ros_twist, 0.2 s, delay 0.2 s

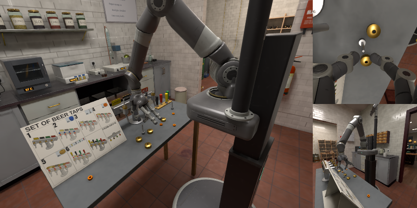R 478 176 917, -7 -2 -100, -97 -24 8, 19, tips 0 -22 176, 30 122 159, 0 20 178, -30 125 157. Base. Camera -190 668 1392, 66 -62 -42, -70 -71 -6

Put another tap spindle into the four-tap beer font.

twist: {linear: {x: 0.001, y: 0.002, z: -0.085}, angular: {x: 0.00, y: 0.00, z: 0.00}}
gripper: {position: 0.019}
thumb: {thumb_x: 0.000, thumb_y: 0.000, thumb_z: 0.000}
index: {index_x: 0.000, index_y: 0.000, index_z: 0.000}
middle: {middle_x: 0.000, middle_y: 0.000, middle_z: 0.000}
ring: {ring_x: 0.000, ring_y: 0.000, ring_z: 0.000}
cmd_vel: {linear: {x: 0.000, y: 0.000}, angular: {z: 0.00}}
